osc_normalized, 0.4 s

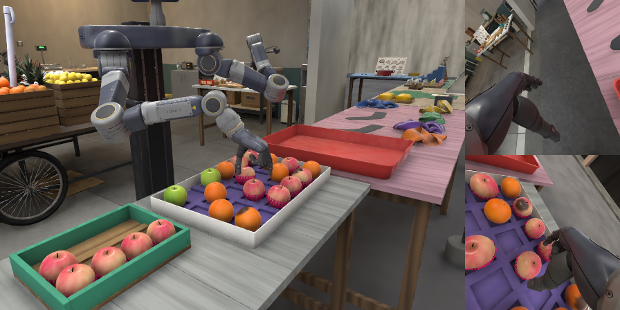R 588 -24 900, 0 0 -100, 71 70 0, 54, tips 15 0 124, 14 94 125, 6 43 74, -10 40 66, -21 39 59. L 43 578 1069, 0 0 -100, 50 -87 1, 96, tips 15 12 123, 21 -106 124, 4 -106 125, -13 -107 122, -28 -104 102. Base. Camera 1243 -681 1257, -72 62 -31, 66 75 -1

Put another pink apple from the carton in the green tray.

[0.002, -0.012, 0.002, 0.000, 0.000, 0.000, -0.12, 0.000, 0.000, 0.000, 0.000, 0.000, 0.000, 0.000, 0.000, 0.000, 0.000, 0.000, 0.000, 0.000, 0.000, 0.000, 0.000, 0.000, 0.000, 0.000, 0.000, 0.000, -1.00, 0.000, 0.000, 0.000, 0.000, 0.000, 0.000, 0.000, 0.000, 0.000, 0.000, 0.000, 0.000, 0.000, 0.000, 0.000, 0.000, 0.000, 0.000]
